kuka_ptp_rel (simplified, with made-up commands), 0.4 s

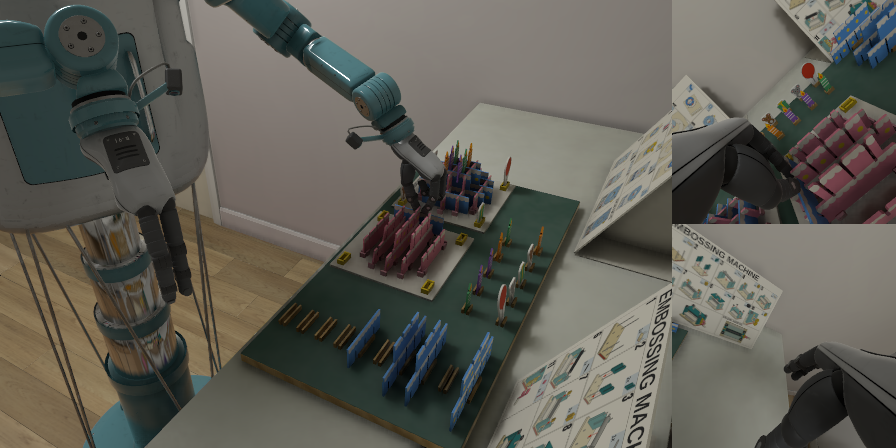R joints 93 12 -93 101 -127 87 -89, 473 19 330, 0 0 -100, 100 0 0, 96, tips 15 -12 123, 21 106 124, 4 106 125. L joints -45 36 30 113 28 -46 31, 242 531 95, 1 0 -100, -86 -51 -1, 0, tips 15 -38 124, 17 -56 125, 6 -43 74. Torso joints 457. Base. Camera 1008 -53 710, -73 38 -56, 48 88 -3

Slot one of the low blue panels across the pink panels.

L: PTP_REL {A1 0.88, A2 -0.36, A3 -1.21, A4 -1.42, A5 -0.86, A6 0.74, A7 -0.29}
L: SET_thumb({thumb_x 1.0, thumb_y -6.5, thumb_z -2.1})
L: SET_index({index_x 0.8, index_y 5.3, index_z -2.0})
L: SET_middle({middle_x 0.0, middle_y -0.1, middle_z -2.4})
